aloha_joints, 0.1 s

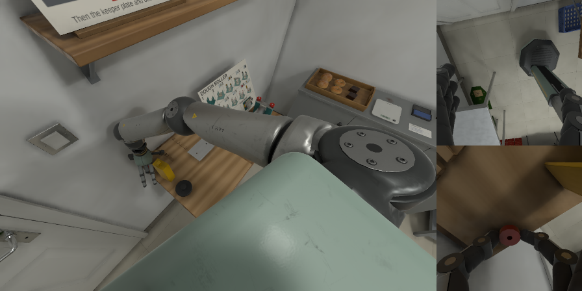R joints 76 -12 -127 37 -51 19 -11, 612 39 27, 3 10 -99, -94 33 1, 23, tips 0 -21 145, 23 101 130, 0 20 147, -23 101 130. L joints 22 146 -7 115 -83 57 -166, 294 470 577, 0 -2 -100, 0 -100 2, 126, tips 0 76 145, 23 -74 147, 0 -74 147, -23 -74 147. Torso joints 933. Base. Head -36 56. Camera 112 -39 768, 45 -33 -83, -59 -81 0
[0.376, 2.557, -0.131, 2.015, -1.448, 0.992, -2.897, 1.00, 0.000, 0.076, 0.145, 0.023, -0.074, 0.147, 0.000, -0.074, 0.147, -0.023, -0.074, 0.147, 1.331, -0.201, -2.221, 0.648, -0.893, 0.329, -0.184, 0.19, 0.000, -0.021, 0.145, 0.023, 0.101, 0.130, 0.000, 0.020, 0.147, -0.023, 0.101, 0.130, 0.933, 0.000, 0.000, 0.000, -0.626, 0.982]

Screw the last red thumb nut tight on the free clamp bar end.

[0.376, 2.557, -0.131, 2.014, -1.448, 0.992, -2.897, 1.00, 0.000, 0.076, 0.145, 0.023, -0.074, 0.147, 0.000, -0.074, 0.147, -0.023, -0.074, 0.147, 1.327, -0.203, -2.222, 0.643, -0.893, 0.335, -0.186, 0.05, 0.000, -0.011, 0.141, 0.023, 0.095, 0.135, 0.000, 0.003, 0.141, -0.023, 0.095, 0.135, 0.933, 0.000, 0.000, 0.000, -0.623, 0.981]
